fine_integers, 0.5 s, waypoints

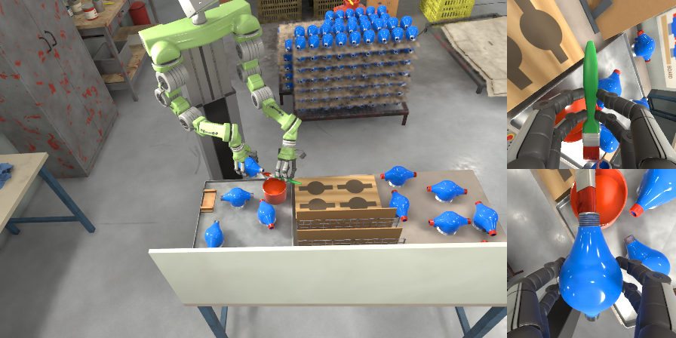R 415 -31 160, 3 22 -98, 51 -84 -17, 69, tips 19 -43 146, 18 42 146, -18 41 146, -18 -43 147. L 577 76 164, 40 -43 -81, 32 -76 56, 12, tips 18 12 146, 18 -16 146, -18 -11 146, -18 10 145. Base. Camera 1538 -411 1396, -65 23 -73, 45 88 -12
41549,-3078,15985,-28342,-7716,-1268,6942,1907,-4348,14627,1842,4194,14648,-1842,4143,14629,-1842,-4318,14666,57733,7601,16420,24997,5839,4216,1202,1829,1234,14558,1842,-1568,14605,-1842,-1139,14552,-1842,1047,14534,0,0,0

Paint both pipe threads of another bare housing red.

41535,-3086,16121,-28340,-7747,-1243,5461,1860,-813,13762,2042,-1012,12651,-1642,-963,12629,-1642,1183,12563,59066,5050,18208,24974,5889,4215,0,1836,-1977,12556,1842,3020,11357,-1842,3252,11240,-1842,-3161,11429,-18,-7,-1
